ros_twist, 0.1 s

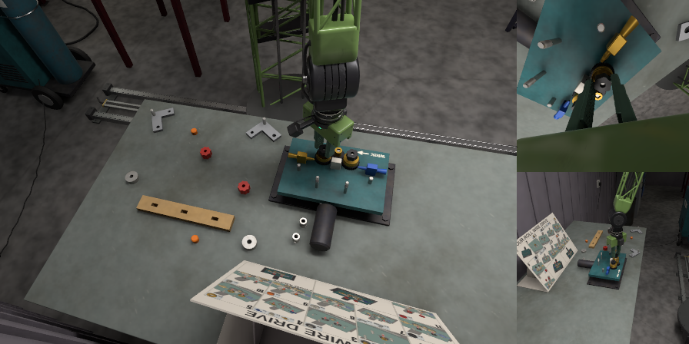R 789 -111 938, 0 0 -100, -90 -44 0, 26. Base. Camera 1264 -305 1648, -54 3 -84, 20 97 -10

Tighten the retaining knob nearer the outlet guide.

twist: {linear: {x: 0.000, y: 0.000, z: 0.000}, angular: {x: 0.00, y: 0.00, z: -1.52}}
gripper: {position: 0.015}
cmd_vel: {linear: {x: 0.000, y: 0.000}, angular: {z: 0.00}}
